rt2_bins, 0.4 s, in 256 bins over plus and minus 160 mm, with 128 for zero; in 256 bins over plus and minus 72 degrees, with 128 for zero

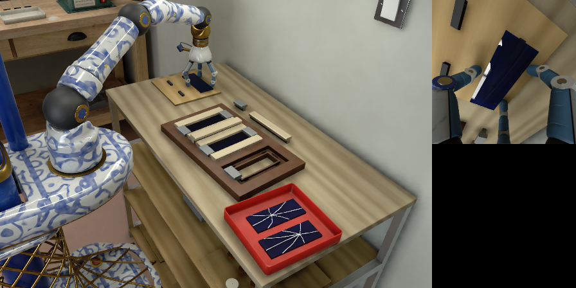R 635 237 865, -1 0 -100, 100 -6 -1, 88, tips 0 -52 147, 46 26 146, -45 25 147. Base. Camera -147 -930 1592, 48 64 -59, 81 -58 3

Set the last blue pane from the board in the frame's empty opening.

0 128 128 126 128 128 128 97 128 128 128 128 128 128 128 129 128 128 128 128
